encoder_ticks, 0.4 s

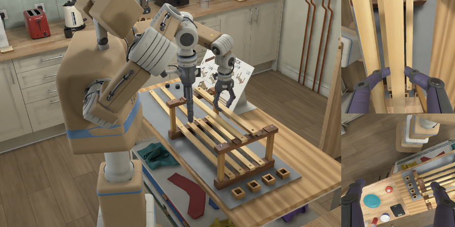R joints 144 28 -99 117 -84 50 88, 284 -201 526, 0 0 -100, 0 100 0, 126, tips 0 -74 146, 0 74 147. L joints 97 15 -115 65 -71 16 -15, 481 223 248, 0 0 -100, 91 41 0, 21, tips 0 17 145, 0 -20 146. Torso joints 750. Base. Camera 194 -1260 1161, 3 85 -53, 100 -6 -5
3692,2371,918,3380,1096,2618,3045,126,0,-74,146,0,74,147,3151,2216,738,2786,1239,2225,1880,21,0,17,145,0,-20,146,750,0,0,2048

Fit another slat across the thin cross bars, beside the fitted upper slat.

3692,2371,918,3380,1096,2618,3045,126,0,-74,146,0,74,147,3141,2214,736,2782,1246,2219,1880,6,0,-13,129,0,25,117,750,0,0,2048
